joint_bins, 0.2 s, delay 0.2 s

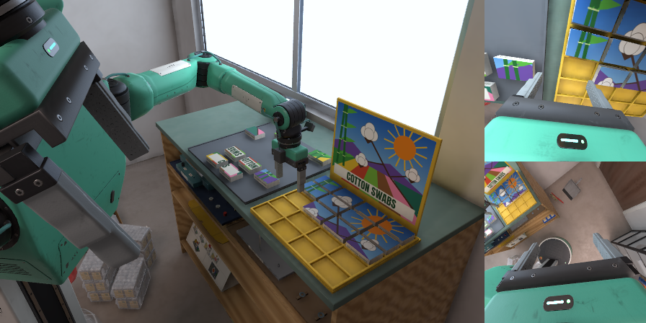R joints -1 122 45 114 -47 87 -151, 408 -297 520, 35 19 -92, 30 -95 -8, 110. L joints 82 72 -92 112 -96 79 -99, 512 394 68, 4 -4 -100, 65 -76 5, 90. Torso joints 613. Base. Camera 537 -505 673, -15 84 -51, 99 15 -5

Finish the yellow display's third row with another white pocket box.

128 128 128 128 128 128 128 255 125 145 128 135 126 126 120 210 128 128 128 128
